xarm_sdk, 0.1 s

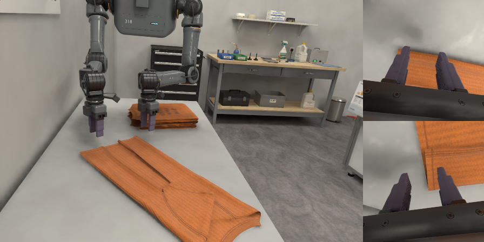R 544 -97 885, 0 1 -100, 69 73 1, 45. L 419 95 878, 1 1 -100, 69 73 1, 45. Base. Camera 1571 262 1344, -94 -1 -35, -4 100 8
right.set_servo_cartesian([544.2, -96.7, 884.7, 179.4, -0.4, 136.5])
right.set_gripper_position(409)
left.set_servo_cartesian([418.7, 95.4, 877.5, 179.3, -0.2, 136.6])
left.set_gripper_position(406)
base.move(0.0, 0.0, 0.0)

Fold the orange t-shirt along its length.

right.set_servo_cartesian([564.3, -107.3, 871.7, 178.6, -0.1, 136.6])
left.set_servo_cartesian([422.7, 67.7, 867.5, 178.7, 0.0, 136.6])
base.move(0.1, 0.2, 0.0)
